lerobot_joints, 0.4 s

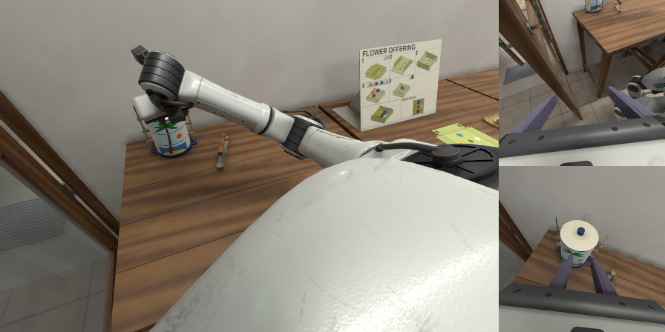R joints 55 38 -40 104 -156 101 51, 617 -314 971, 62 -30 -72, -35 -93 9, 44. L joints -40 29 67 134 -81 95 -48, 262 370 914, 50 -50 -71, -71 -71 0, 128. Torso joints 326. Base. Head -50 45. Camera 122 -62 1297, 45 -54 -71, -77 -64 0
{"right_j1.pos": 54.7, "right_j2.pos": 37.6, "right_j3.pos": -40.3, "right_j4.pos": 104.1, "right_j5.pos": -156.2, "right_j6.pos": 100.9, "right_j7.pos": 50.5, "right_grip.pos": 34, "left_j1.pos": -39.6, "left_j2.pos": 29.4, "left_j3.pos": 67.1, "left_j4.pos": 134.0, "left_j5.pos": -80.9, "left_j6.pos": 95.4, "left_j7.pos": -48.1, "left_grip.pos": 100, "t1.pos": 326.0, "forward.pos": 0.0, "left.pos": 0.0, "turn_left.pos": 0.0, "pan.pos": -50.2, "tilt.pos": 45.4}

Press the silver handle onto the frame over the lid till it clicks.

{"right_j1.pos": 59.1, "right_j2.pos": 41.0, "right_j3.pos": -54.7, "right_j4.pos": 105.2, "right_j5.pos": -155.7, "right_j6.pos": 111.0, "right_j7.pos": 70.2, "right_grip.pos": 34, "left_j1.pos": -39.6, "left_j2.pos": 29.3, "left_j3.pos": 67.0, "left_j4.pos": 133.9, "left_j5.pos": -81.0, "left_j6.pos": 95.3, "left_j7.pos": -48.3, "left_grip.pos": 100, "t1.pos": 326.6, "forward.pos": 0.0, "left.pos": 0.0, "turn_left.pos": 0.0, "pan.pos": -50.1, "tilt.pos": 45.4}
